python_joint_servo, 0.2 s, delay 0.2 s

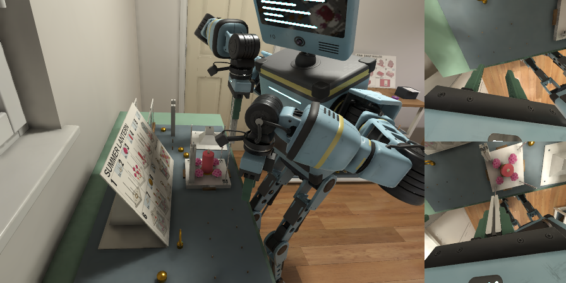R joints 143 9 -94 96 -57 88 -73, 378 31 1175, 0 0 -100, -37 -93 0, 20. L joints 119 52 -84 102 98 -101 2, 483 280 1092, 0 0 -100, -76 -65 0, 47. Torso joints 460. Base. Camera 827 648 1514, -45 -73 -51, -88 47 8
right.servo_j([2.496, 0.157, -1.649, 1.670, -0.996, 1.532, -1.281])
right.gripper.move(0.020)
left.servo_j([2.076, 0.903, -1.474, 1.778, 1.713, -1.767, 0.037])
left.gripper.move(0.047)
torso.move(0.460)
base.move(0.000, 0.000, 0.000)

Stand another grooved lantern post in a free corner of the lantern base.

right.servo_j([2.487, 0.157, -1.654, 1.681, -1.006, 1.523, -1.275])
right.gripper.move(0.009)
